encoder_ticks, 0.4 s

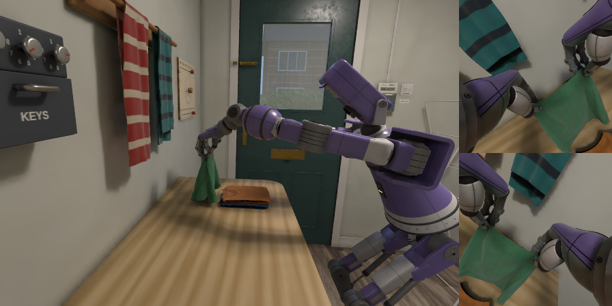R joints 126 23 -71 56 63 -65 28, 761 -127 222, 17 7 -98, 98 11 18, 0, tips 13 43 122, 22 57 125, 4 59 125, -12 52 122. L joints 134 8 -89 45 76 -56 35, 762 4 222, 16 -12 -98, -97 14 -18, 0, tips 17 -42 123, 16 -58 126, 4 -55 124, -13 -50 122. Torso joints 336. Base. Camera 610 982 449, 6 -98 -21, -100 -6 2
3481,2307,1244,2683,2760,1312,2362,0,13,43,122,22,57,125,4,59,125,-12,52,122,3571,2137,1036,2556,2910,1408,2447,0,17,-42,123,16,-58,126,4,-55,124,-13,-50,122,336,0,0,2048

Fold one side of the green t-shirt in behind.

3459,2356,1241,2788,2739,1297,2419,0,19,65,111,20,41,118,4,50,121,-12,53,122,3566,2194,1027,2681,2880,1402,2523,0,19,-67,111,20,-38,118,5,-48,121,-13,-50,122,336,0,0,2048
